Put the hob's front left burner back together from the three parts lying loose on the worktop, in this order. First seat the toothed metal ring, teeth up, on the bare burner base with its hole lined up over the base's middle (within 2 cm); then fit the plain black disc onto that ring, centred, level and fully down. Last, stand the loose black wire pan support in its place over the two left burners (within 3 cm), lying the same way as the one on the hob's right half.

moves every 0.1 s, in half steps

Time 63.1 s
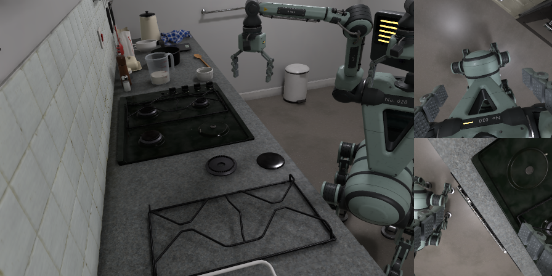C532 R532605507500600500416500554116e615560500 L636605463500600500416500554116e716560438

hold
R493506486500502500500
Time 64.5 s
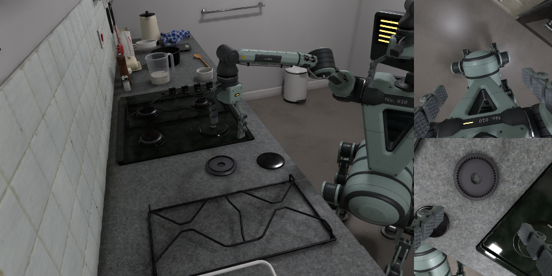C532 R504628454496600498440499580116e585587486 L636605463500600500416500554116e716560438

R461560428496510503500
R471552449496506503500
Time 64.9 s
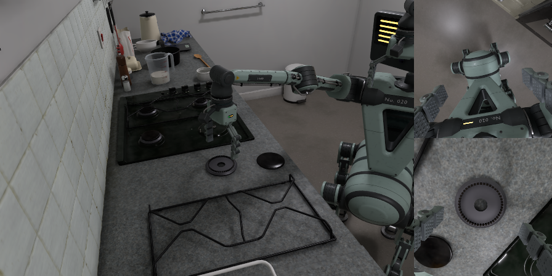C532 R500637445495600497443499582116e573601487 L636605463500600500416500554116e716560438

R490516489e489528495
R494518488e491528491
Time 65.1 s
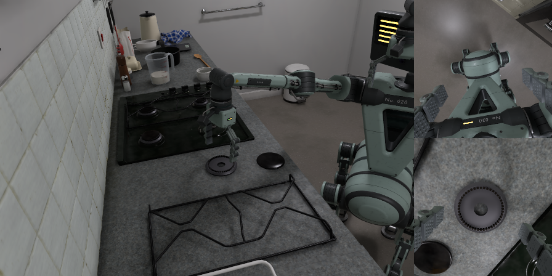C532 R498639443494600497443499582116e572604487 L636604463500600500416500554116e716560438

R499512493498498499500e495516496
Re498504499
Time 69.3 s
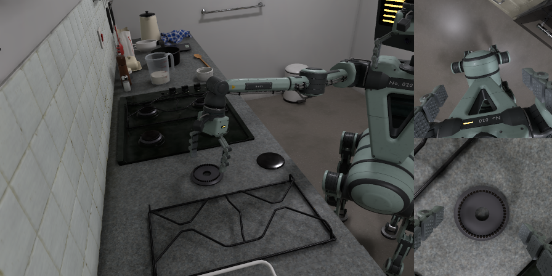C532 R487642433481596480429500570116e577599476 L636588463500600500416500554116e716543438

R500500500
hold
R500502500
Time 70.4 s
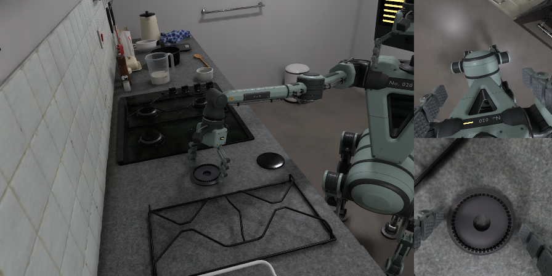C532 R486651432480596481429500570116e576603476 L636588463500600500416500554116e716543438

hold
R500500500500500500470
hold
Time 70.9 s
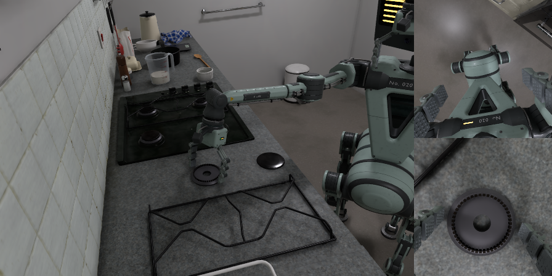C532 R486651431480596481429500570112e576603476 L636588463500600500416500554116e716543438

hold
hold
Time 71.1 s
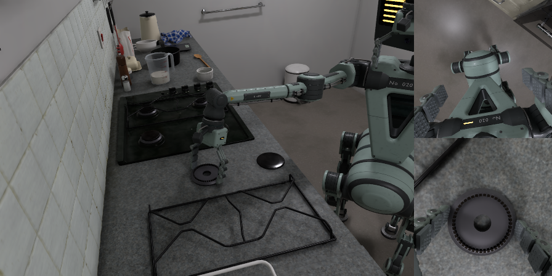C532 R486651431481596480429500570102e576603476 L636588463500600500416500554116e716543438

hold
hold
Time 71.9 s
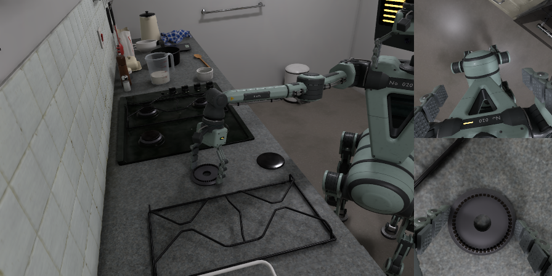C532 R486650431481596480429500570102e576603476 L636588463500600500416500554116e716543438

R498474504
R501448512
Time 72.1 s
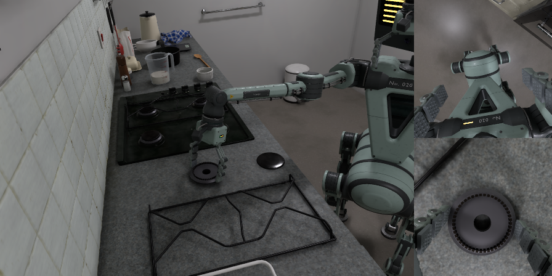C532 R486647432480596481429500570102e575602477 L636588463500600500416500554116e716543438

R507436541
R513444570
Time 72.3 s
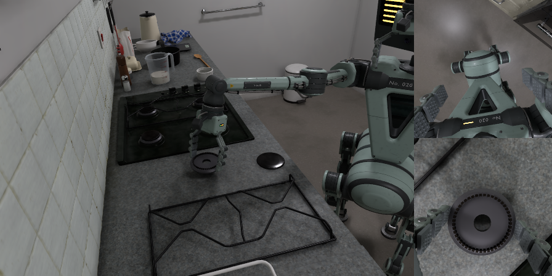C532 R487640438480596480429500570102e577598476 L636588463500600500416500554116e716543438

R514468593
R516490605
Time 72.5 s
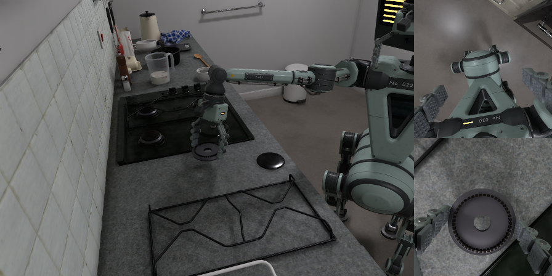C532 R488638448480596479429500570102e582595473 L636588463500600500416500554116e716543438

R518500611
R518500611
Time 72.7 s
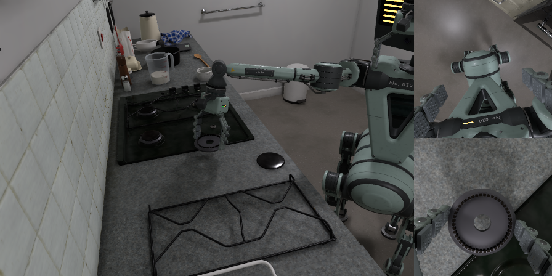C532 R490638461480596479429500570102e586593471 L636588463500600500416500554116e716543438

R517498610
R517500610
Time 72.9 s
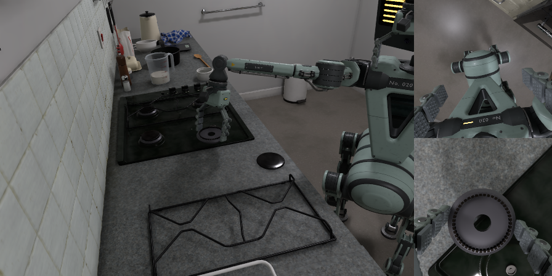C532 R492637473480596480429500570102e587591471 L636588463500600500416500554116e716543438

R518502611
R518500611
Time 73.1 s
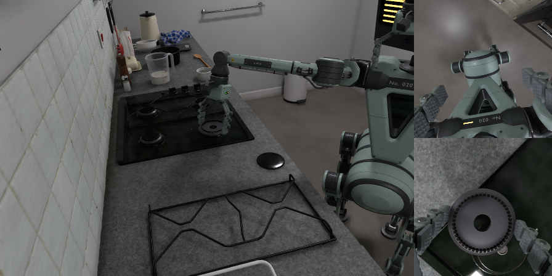C532 R494638485480596480429500570102e587589472 L636588463500600500416500554116e716543438

R516504607
R515510600
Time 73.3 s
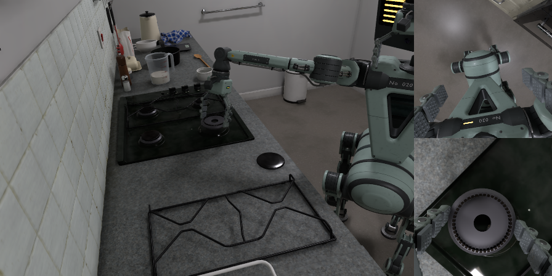C532 R495638496480596480429500570102e585588473 L636588463500600500416500554116e716543438

R512514581
R510514558
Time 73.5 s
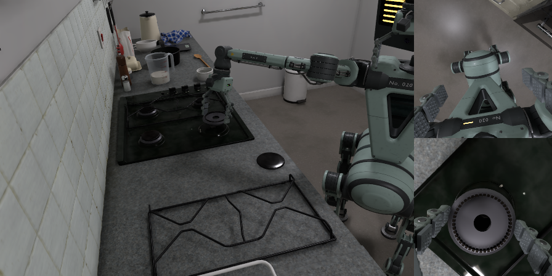C532 R497640504480596480429500570102e583587475 L636588463500600500416500554116e716543438

R506508529
R500502509
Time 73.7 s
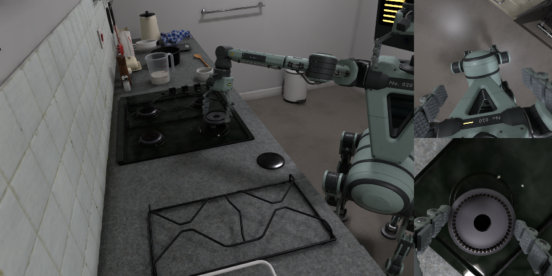C532 R497641507480596480429500570102e583587476 L636588463500600500416500554116e716543438

hold
hold
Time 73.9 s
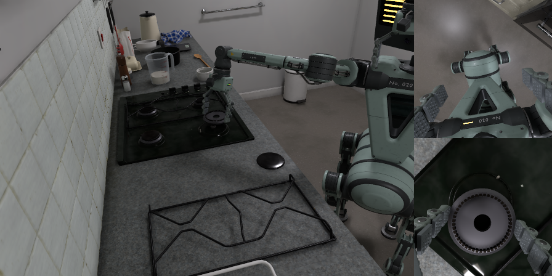C532 R497641507481596481429500570102e582587476 L636588463500600500416500554116e716543438

R492508489
R485518480
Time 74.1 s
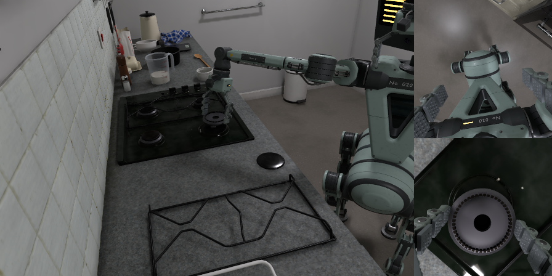C532 R496642505481596480429500570102e582588476 L636587463500600500416500554116e716543438

R483522476
R483520479
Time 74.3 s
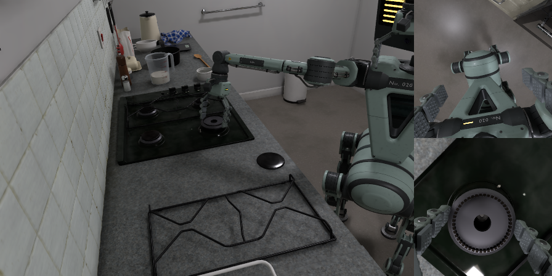C532 R494644502481596481429500570102e582590476 L636588463500600500416500554116e716543438

R490516484
R495512491
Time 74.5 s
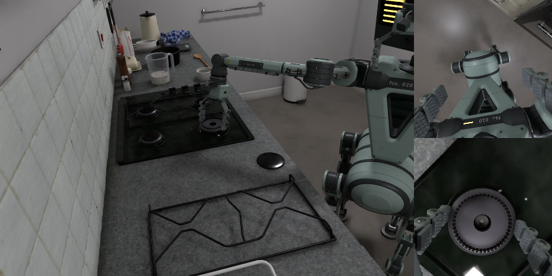C532 R493646501481596481429500570102e581591475 L636588463500600500416500554116e716543438

R499512497
R500512500
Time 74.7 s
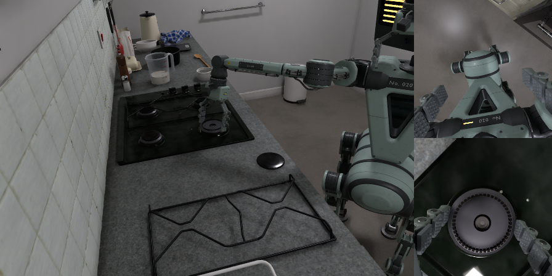C532 R493647501481596480429500570102e581592475 L636588463500600500416500554116e716543438

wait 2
R500504500500500500514
hold
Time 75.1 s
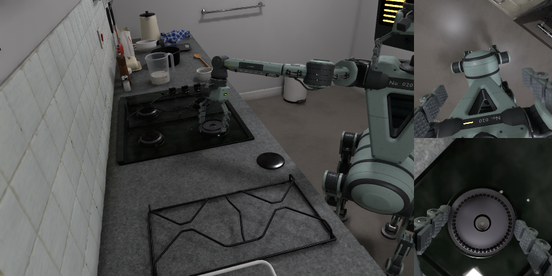C532 R493648501480596480429500570102e581592475 L636588463500600500416500554116e716543438

hold
hold
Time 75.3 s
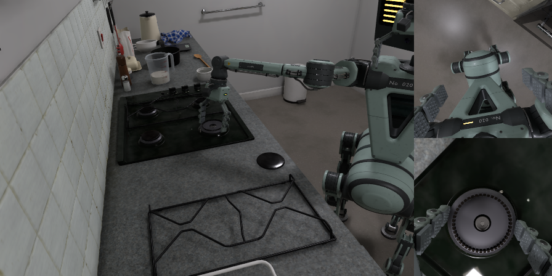C532 R493648501480596480429500570105e581592475 L636588463500600500416500554116e716543438

hold
hold
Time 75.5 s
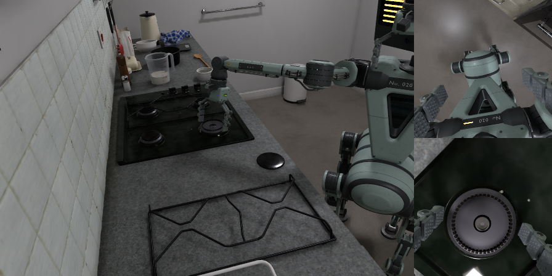C532 R493648501480596480429500570116e581592475 L636588463500600500416500554116e716543438

hold
hold
R500484500
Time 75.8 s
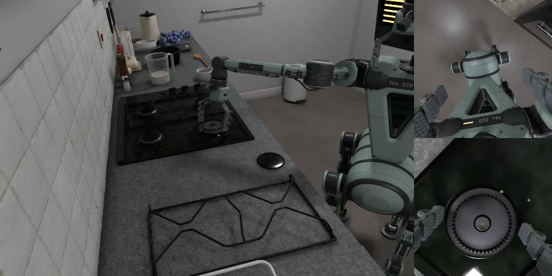C532 R493648501480596480429500570116e581592475 L636588463500600500416500554116e716543438

R501458498
R513440486501500498492
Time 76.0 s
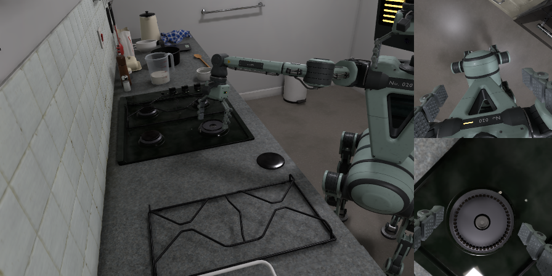C532 R493644501480596480429500570116e581590476 L636588463500600500416500554116e716543438

R531434462504500495500e532468489
R549450439508500493500
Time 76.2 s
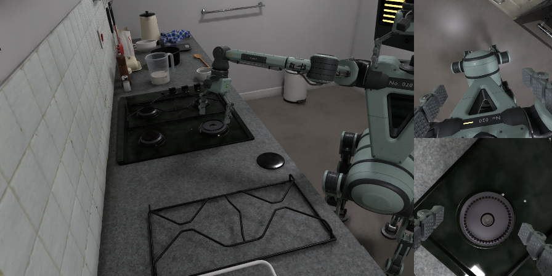C532 R496637497482597482429500570116e585587474 L636588463500600500416500554116e716543438

R563474424509500491500
R568496417510500489500
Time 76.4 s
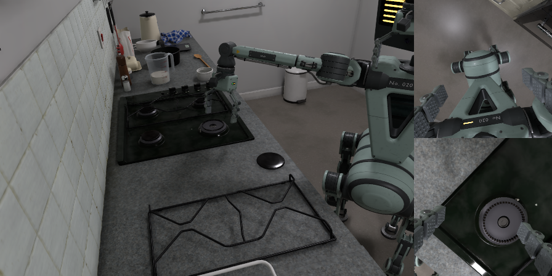C532 R501634491484597484429499570113e592586470 L636588463500600500416500554116e716543438

R569502415510500487500
R571502416510498487500
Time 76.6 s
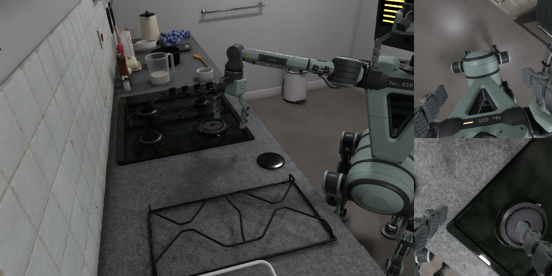C532 R509634482487598488429499570108e599588465 L636588463500600500416500554116e716543438

R571500416510498489500
R571502416510500489500
